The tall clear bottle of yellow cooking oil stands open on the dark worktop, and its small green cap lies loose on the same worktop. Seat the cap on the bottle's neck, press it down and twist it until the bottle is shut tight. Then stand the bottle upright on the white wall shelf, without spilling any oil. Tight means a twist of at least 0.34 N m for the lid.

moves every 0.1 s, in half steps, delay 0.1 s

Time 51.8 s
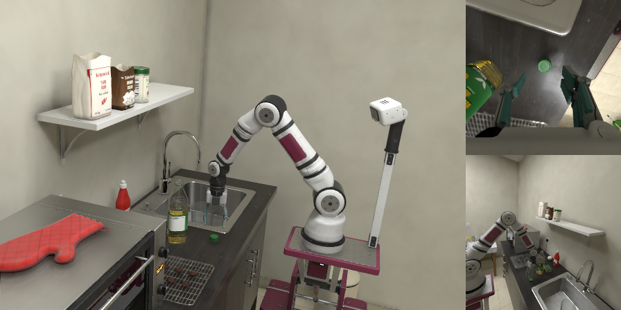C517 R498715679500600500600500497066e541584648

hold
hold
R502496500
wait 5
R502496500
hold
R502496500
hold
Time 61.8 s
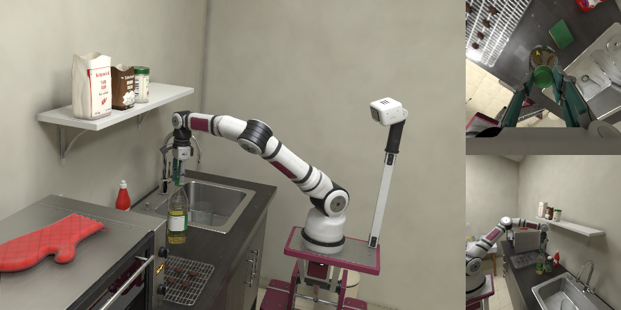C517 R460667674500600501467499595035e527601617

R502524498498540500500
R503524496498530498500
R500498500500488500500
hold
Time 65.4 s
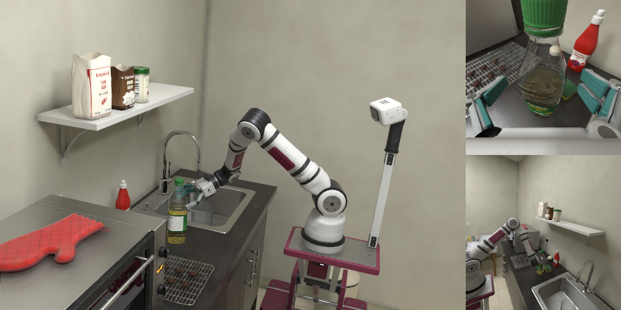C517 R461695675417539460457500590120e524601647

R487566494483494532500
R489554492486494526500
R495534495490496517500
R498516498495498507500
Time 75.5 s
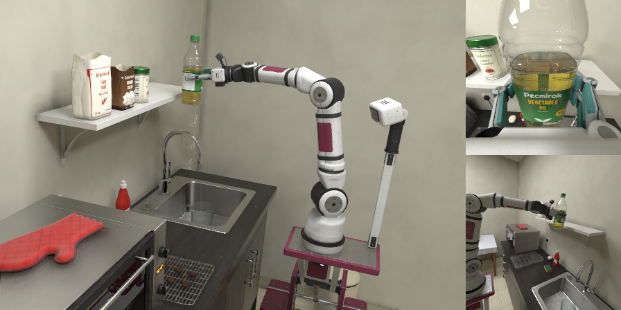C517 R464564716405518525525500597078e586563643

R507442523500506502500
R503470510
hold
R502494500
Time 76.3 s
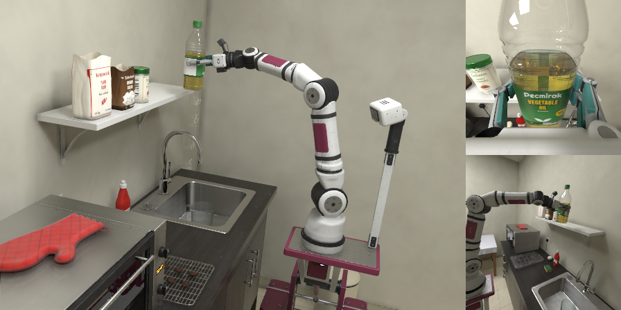C517 R464555720406517528528500596078e581564643

R439496520
R424494524
R418494525502502502500
R418494527
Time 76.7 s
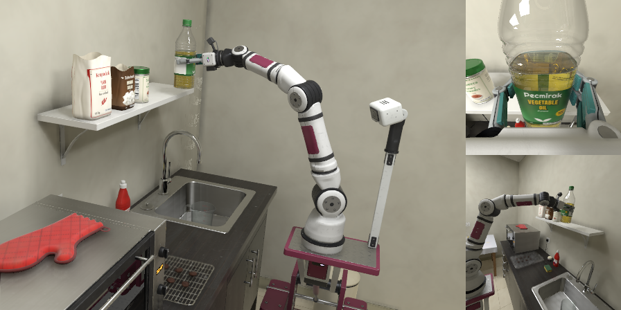C517 R449555725406518528528500596078e562571648

R422492526
R424492526
R434496521
R451502516
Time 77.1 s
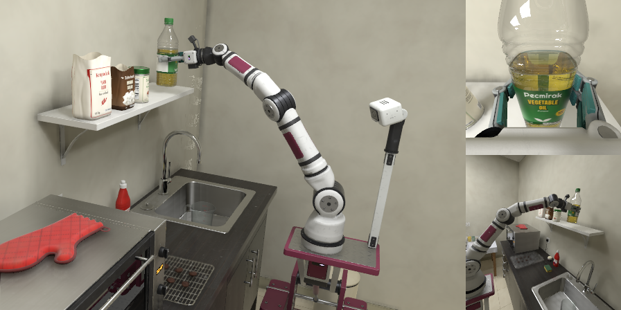C517 R431555731406518529529500596078e544585661

R475510507
R492516503
R502508498
R506498499
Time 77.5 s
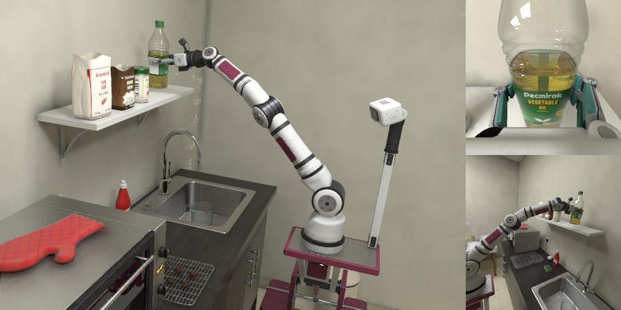C517 R424559733406517529529500596078e541587662

hold
hold
hold
hold
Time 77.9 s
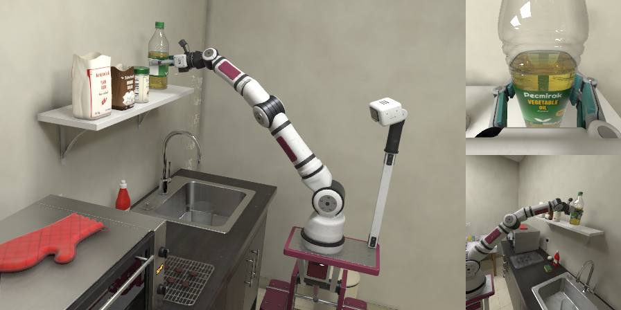C517 R425560733406517529529500596078e541587662

R504492499500500500500
R506492499
R506492499
hold
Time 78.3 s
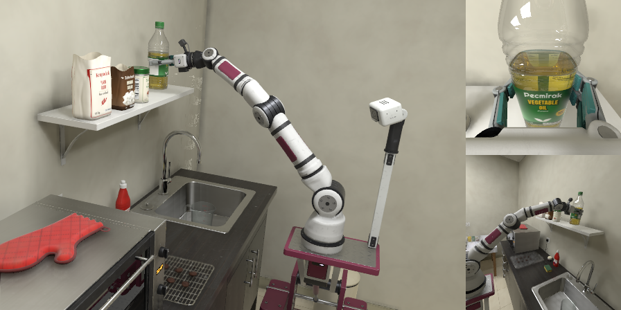C517 R425559733406517529529500596078e541587662

hold
hold
R504496499
R504502499
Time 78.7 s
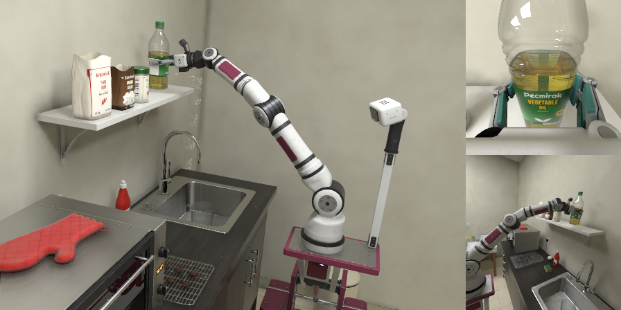C517 R425559732406517529529500596078e542587662

R504504499
R502506498
R504504501
R504504501
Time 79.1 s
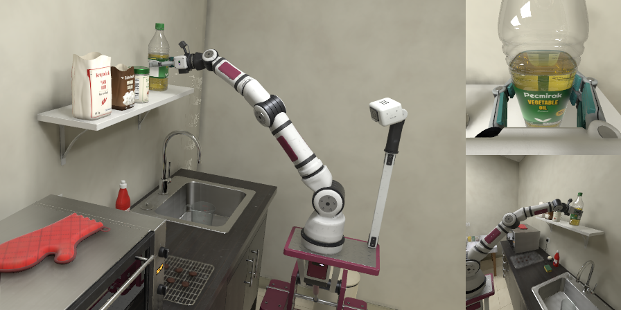C517 R425562732406517529529500596078e542586660

R506504501
R504506499
R504506499
R504494501
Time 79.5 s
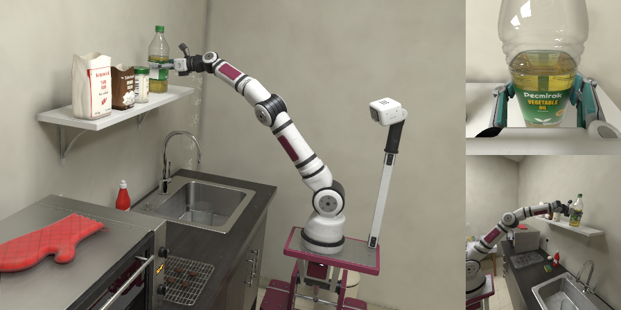C517 R425563732406516529529500596078e543585659

R502494500
hold
hold
hold
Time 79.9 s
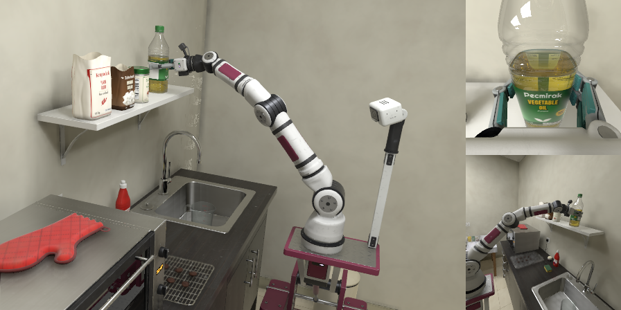C517 R425563732406517529529500596078e542585659

hold
R504496499500500500540
R502496498500500500540
R502498498500500500540
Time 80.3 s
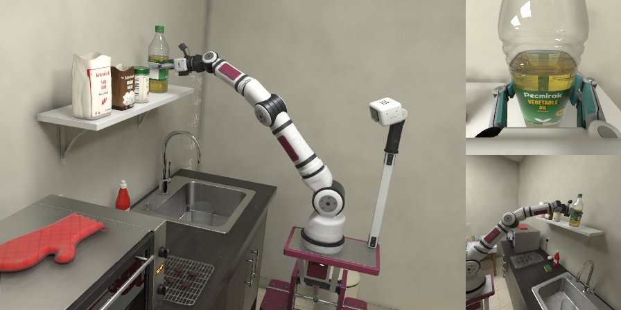C517 R425563732406517529529500596086e543585659

hold
R502498500
hold
R504498501
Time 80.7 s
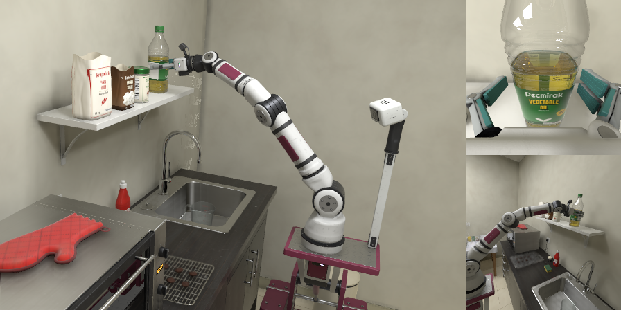C517 R425563732406517529529500596119e542585659

R521496495
R542496488
R566494479
R582496475
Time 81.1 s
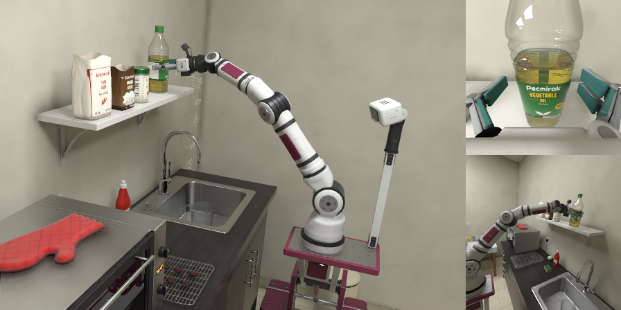C517 R431563731406517529529500596119e551578653

R590498474
R586500475
R569498479
R549496484
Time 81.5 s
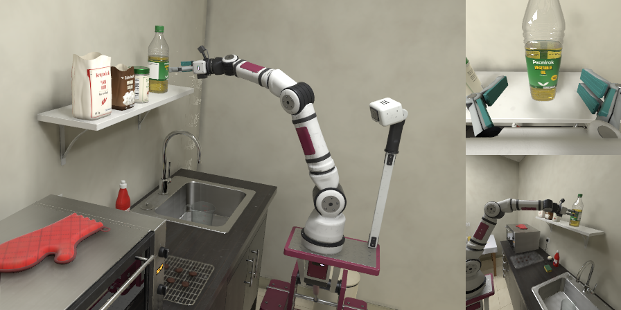C517 R449563725406516529529500596119e570567646

R525498493
R510498499
hold
hold
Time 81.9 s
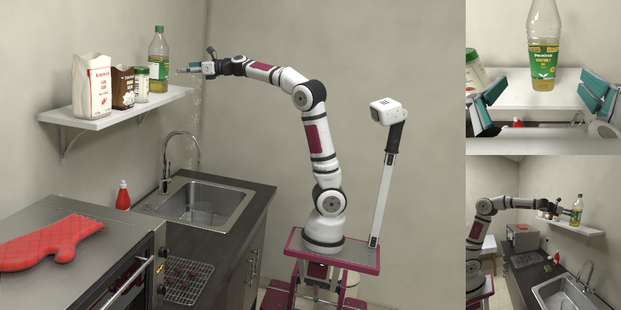C517 R454563723406517529529500596119e573566645

hold
hold
R500498500
hold
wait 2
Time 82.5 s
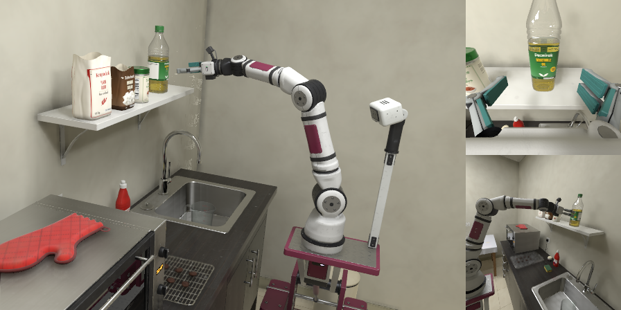C517 R454563723406517529529500596119e573566645

hold
hold
hold
hold
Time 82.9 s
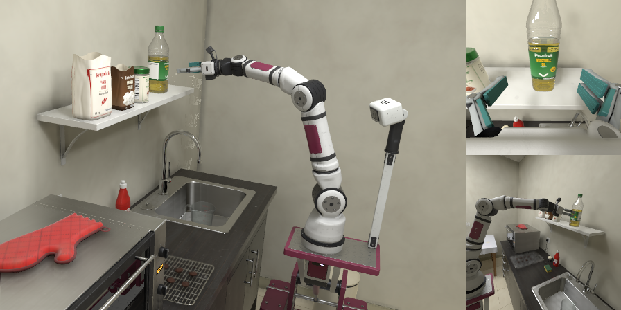C517 R454563723406517529529500596119e573566645

hold
hold
hold
hold
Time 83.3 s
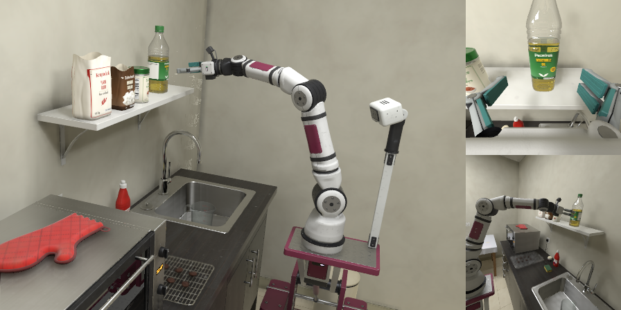C517 R454563723406517529529500596119e573566645

done
